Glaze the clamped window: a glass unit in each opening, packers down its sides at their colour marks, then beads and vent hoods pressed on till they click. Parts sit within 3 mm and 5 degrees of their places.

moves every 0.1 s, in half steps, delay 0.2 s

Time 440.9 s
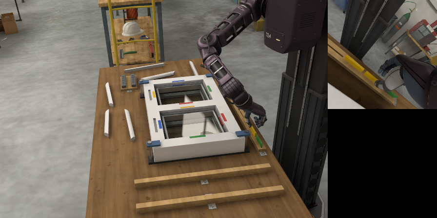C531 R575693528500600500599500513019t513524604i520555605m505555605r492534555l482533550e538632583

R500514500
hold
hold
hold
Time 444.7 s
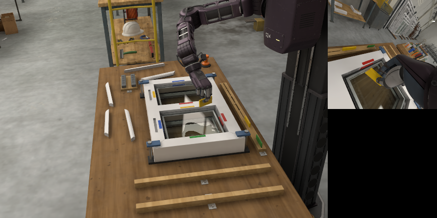C531 R522671549501600500536500407001t513532604i520546605m505545605r491535547l482535543e522613632

R445548520499542501500
R475552510499522501500e506518505
R496534502501506501500
R501514499
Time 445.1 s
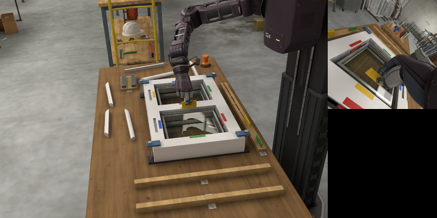C531 R512679553501600500512499401001t513532604i520546605m505545605r491535547l482535543e523616637

hold
hold
hold
hold
hold
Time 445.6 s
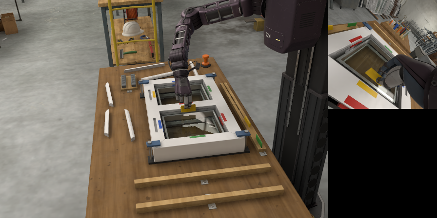C531 R511681553500600500512500401001t513532604i520546605m505545605r491535547l482535543e523617636

R504496498
hold
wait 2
R503504508506500505500
R502506515513500509500
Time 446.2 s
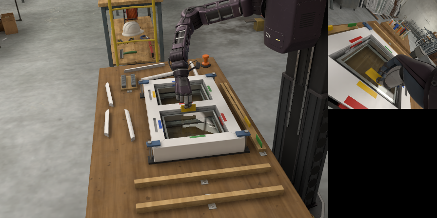C531 R512680553500600500512500401001t513532604i520546605m505545605r491535547l482535543e523616636

R504510520513500509500
R504510517512500508500
R503512511
R502510504
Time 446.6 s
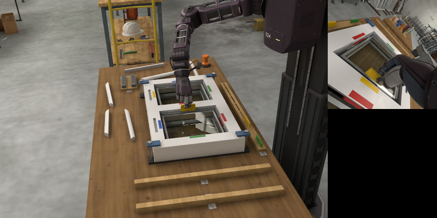C531 R512682556495600508512509401001t513532604i520546605m505545605r491535547l482535543e523615637

R501512499
R501510499
R503508500496498499500
R503504503490498499500
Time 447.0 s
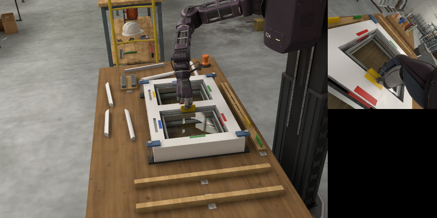C531 R512684557494599509512510401001t513532604i520546605m505546605r491535547l482535543e523616636

R502502504487500499500
R502502504490502499500
R503502500503500500500
R502502494514500502500
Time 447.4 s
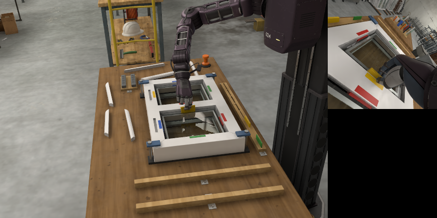C531 R512685557495600503512504401001t513532604i520546605m505546605r491535547l482535543e524617639

R504502490520500502500
R504502490520500502500
R504502493519500503500
R502500491519500503500
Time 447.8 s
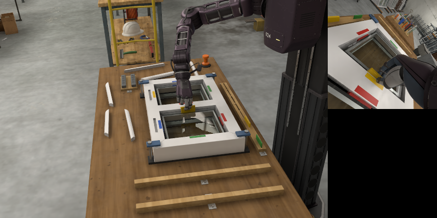C531 R512685557494599512512512402001t512532604i520546605m505546605r491535547l482535543e523616634

R502500491519500503500
R502500494516500503500
R501500496509500502500
hold
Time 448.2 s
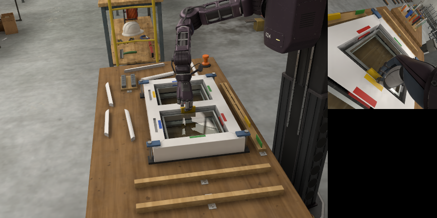C531 R512685556492596525512526404001t513532604i520546605m505546605r491535547l482535543e521614628

hold
R503498500
hold
hold
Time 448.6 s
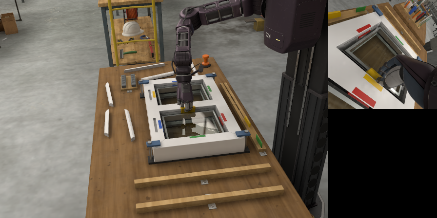C531 R512685556492596526512527404001t513532604i520546605m505546605r491535547l482535543e521614627

R502496507t501514494i498492497r500501500
R501494514503500500500t501512496i498493498m500493496
R501494514510500501500t501510497i499494498
R501498508519500503500t501508498i499496499m500496498e495482479
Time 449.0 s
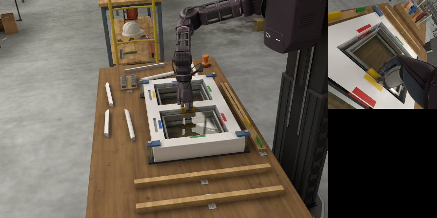C531 R512685557492596527512527405002t512532604i519546605m505546605r491536547l482535543e521614629

R501500508t500503499i500498499m499498499
R501502511510500501500t500500499i500500499m499500500
R501504514503496500500t500498499i500502499m500502500
R501506514503492500500t500500499i499499500m500499500
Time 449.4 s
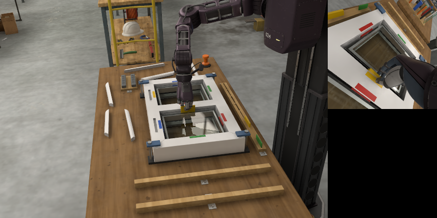C531 R512684558491594534512535407004t513531604i520548606m505548606r491536547l482535543e520611626

R501508514501492499500t500497500i499499499m500499499
R499508513503490500500t500492501i499504499m500505499r500499501l500500501
R498510514501490501500t500490501i500508498m500509498r500500503l501498502
R499508513501488501500t500494500i500504498m500506498r500499504l500498504
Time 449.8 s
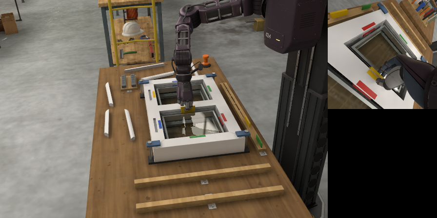C531 R511684559490594534516535408011t513529604i520553606m505553606r491536547l482535543e521611626

R501506508500490500500t500493500i500507499m500508499l500499503
R501506501501492499500m500506499r500498503
Rr500499503l501500501
Rt500498500m500499501r500499504l501500501
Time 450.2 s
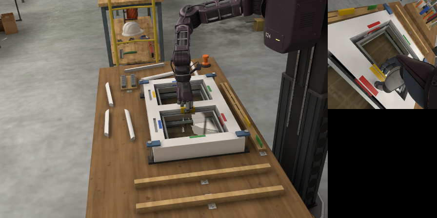C531 R511686561487593533523536409033t513519604i520564604m505564604r491534551l482533547e521612627

Ri500501500m500497501r500500502l500500501
Ri500500501r500500502l500500501
Rl500500501
Ri500500501l500500501
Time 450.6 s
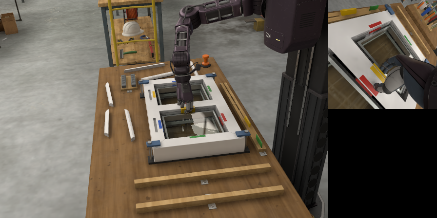C531 R511686561487593533524536410034t513517604i520564604m505563605r492534555l482533548e521612627

R501500499l500500501
R503498497501498501500i500500501l500500501
hold
R502500494l501500501
R502500494i500499500
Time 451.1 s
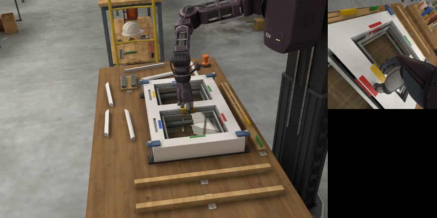C531 R511686560486593534525536410033t513517604i520563606m505562605r491534556l482533549e521612626

R502500491
R504498490
R504486490493500499500
R501466493483502495500
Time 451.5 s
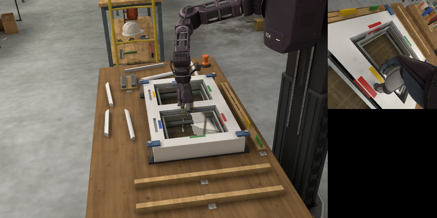C531 R511686559486593534525536410033t513517604i520562606m505562605r492534556l482533550e521612625

R508450497469496486500t500504500i500494499m500496500
R521448500455488479500
R545458497456472477500t500504500i500495500m500496500
R575474491471452482500t500504500m500496500
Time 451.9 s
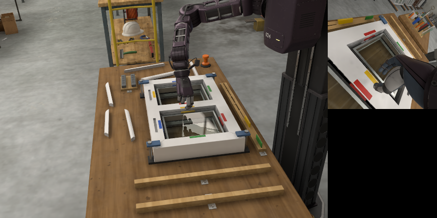C531 R513677557495599510532511406025t513520604i520556605m505559605r492534556l482533550e522612633

R599486481485436490500t500501500i501500500m500499500e501514487
R609496476496430496500t500506499i500497499m500497499r500500498l500500499
R609500476499428499500t500501500i500498500m500499500r500500499l500499500
R612500479500426500500t500505499i499497500m500498500r500500499l500500499
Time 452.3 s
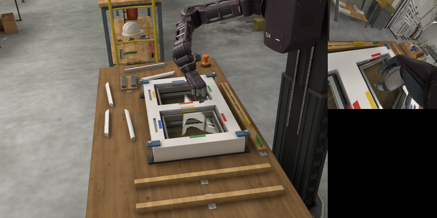C531 R532675554500600500568500427018t513524604i520554605m505556604r492534555l482533550e523615634

R611498481500428500500t500498501i500501501m500501501r500500501l500500501
R609500479501428499500t500499500i500502500m500500501e498506421
R611502478501428499500t500498501
R611504478500428500500
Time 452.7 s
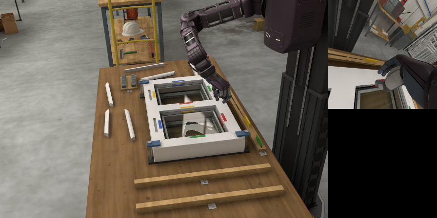C531 R551675551500600500593500463018t513524604i520554606m505556605r492534555l482533550e522618621

R599526481500436500500
R578560484500450500500
R552578490500468500500
R525572496500486500500e522538472
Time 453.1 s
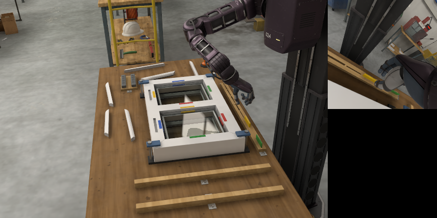C531 R570680547500600500600500506019t513523605i520555605m505555606r492534556l482533550e526623603

R507550501500496500500
R500524500
hold
hold
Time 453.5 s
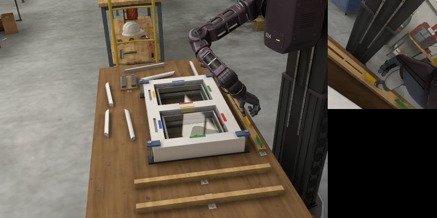C531 R573691547500600500599500513019t513523605i520555605m505555606r492534556l482533550e529629600

hold
R501516499500502500500
R499530499
R500534500
R500524500
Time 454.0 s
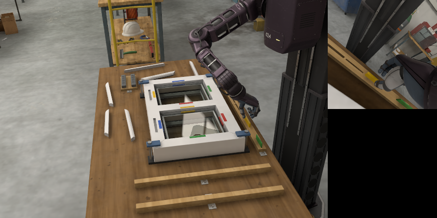C531 R573694546501600500599499512019t513523605i520555605m505555606r492534556l482533550e530631600

R503514500
hold
hold
Rt500506499i500495500m500494499
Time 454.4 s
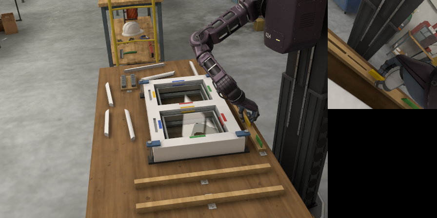C531 R573697546500600500599500512019t513523605i520555605m505555606r492534556l482533550e531632600

hold
Rt500506500i500495500m500494500
Ri500495500m500495500
Rt500503500i500495500m500495500
Rt500505500i500495500m500495500
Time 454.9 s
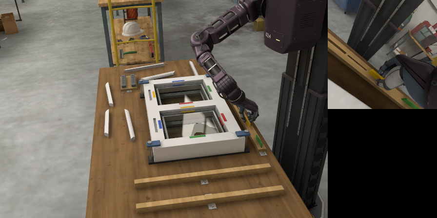C531 R573697546500600500599500512008t513529604i520550605m505549605r492534556l482533550e531632600

Rt500503500i500494500m500500499
Rt500505498i500498499m500498498l500500499
Rt501511495i498495497m500494497r500500498l500500498
Rt502517492i498492495m499491496l501500498
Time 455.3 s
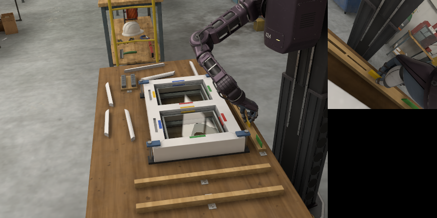C531 R573697546500600500599500512003t513531605i521546606m505547605r492534556l482533550e531632600

Rt502517493i498491496r500500497l501500498
Rl501500498
Rr500500498
Rr500500498l500500498
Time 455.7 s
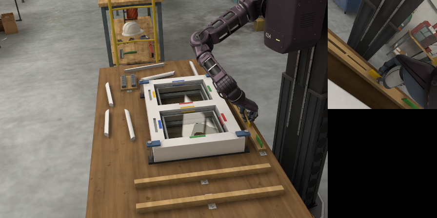C531 R573697546500600500599500512001t513532604i520546605m505546605r492534553l483533548e531632600

Rr500500498
hold
Rr500500498l500501498
hold
R499502499
Rr500501498l500501499
hold
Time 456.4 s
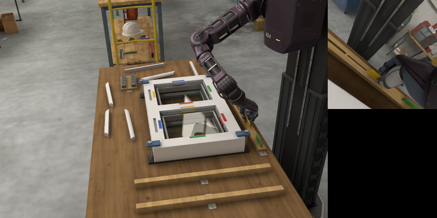C531 R573697546500600500599500512001t513532604i520546605m504546605r492533549l482534544e531632600

hold
R500484500
R500464500
R500444500r500501499l500501499
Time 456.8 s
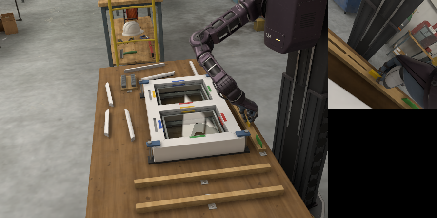C531 R573695546500600500599500512001t513532604i520546605m504546605r492534548l482535543e530632600

R501432499
R501414499e477444499
R501406499e474424493
R501418499e478430494
